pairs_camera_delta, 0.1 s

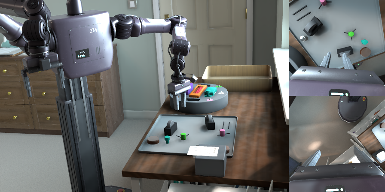R -345 -25 1309, 9 94 33, 81 -26 53, 110. L 170 47 1771, 9 94 33, -73 29 -63, 38. Base. Camera 778, -9 -94 -33

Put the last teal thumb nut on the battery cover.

R: rotation rx=+0.1 ry=+0.0 rz=+0.0 | L: position x=-25 y=+30 z=-33 rotation rx=-0.8 ry=-9.0 rz=-3.1 | base forward=+0 left=+0 turn_left=+0.0
